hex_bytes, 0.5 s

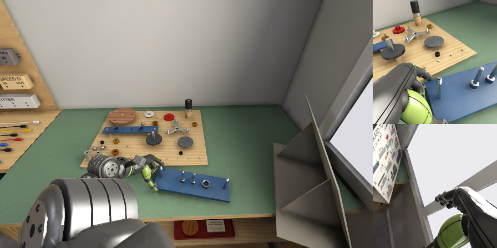R 430 211 -16, 0 100 -1, 66 0 75, 96, tips 15 -12 123, 21 106 124, 4 106 125, -13 107 122, -28 104 102. L -99 562 402, 50 86 -9, -18 0 -98, 57, tips 15 1 125, 14 -97 125, 6 -45 63, -10 -43 56, -22 -41 51. Base. Head 52 38. Camera 594, 0 62 79, 100 0 0

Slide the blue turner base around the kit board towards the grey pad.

8008008008008008000008008008008008008008008008008008008008008008006D48CF7CA85E808756906800800800800800800800800800800800800800800800800800800800800
